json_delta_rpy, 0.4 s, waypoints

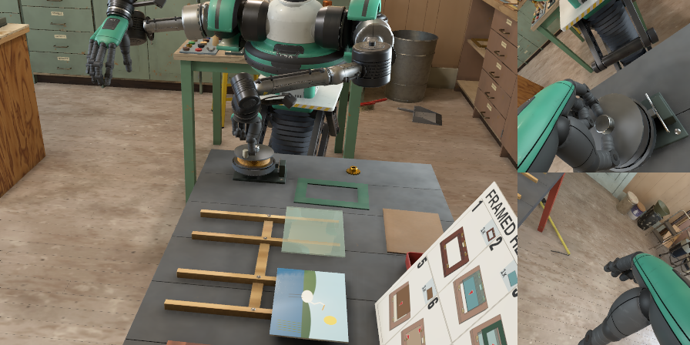R 489 -348 244, 0 0 -100, 100 0 0, 96, tips 15 -12 123, 21 106 124, 4 106 125, -13 107 122, -28 104 102. L 449 -2 69, -1 1 -100, 97 24 -1, 16, tips 17 -25 106, 17 -68 108, 6 -44 74, -10 -40 65, -21 -39 59. Base. Camera 1649 354 644, -86 -24 -45, -28 96 3

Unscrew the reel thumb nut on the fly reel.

{"right": {"position": {"x": -0.3, "y": -0.3, "z": 0.1}}, "left": {"position": {"x": 0.1, "y": -0.1, "z": -0.1}, "rotation": {"roll": 0.0, "pitch": 0.0, "yaw": 1.5}, "grip": 0.09, "thumb": {"thumb_x": 0.0, "thumb_y": -5.0, "thumb_z": 0.0}, "index": {"index_x": 1.0, "index_y": 6.0, "index_z": 0.0}, "middle": {"middle_x": 0.0, "middle_y": 0.0, "middle_z": 0.1}, "ring": {"ring_x": 0.0, "ring_y": 0.0, "ring_z": 0.5}, "little": {"little_x": 0.3, "little_y": 0.0, "little_z": 0.0}}}
